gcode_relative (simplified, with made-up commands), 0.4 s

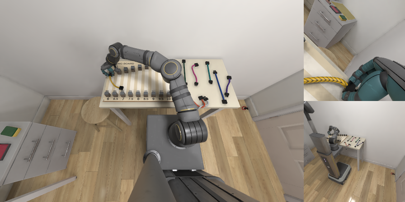R 452 448 851, 0 0 -100, 3 100 0, 20, tips 13 22 104, 16 54 105, 3 55 105. Base. Head 0 66. Camera 0 159 1415, 41 0 -91, 0 -100 0

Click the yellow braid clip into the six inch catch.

G91 G1 X15.6 Y-2.8 Z0.3 A-0.1 B-0.3 C2.4 S5.5
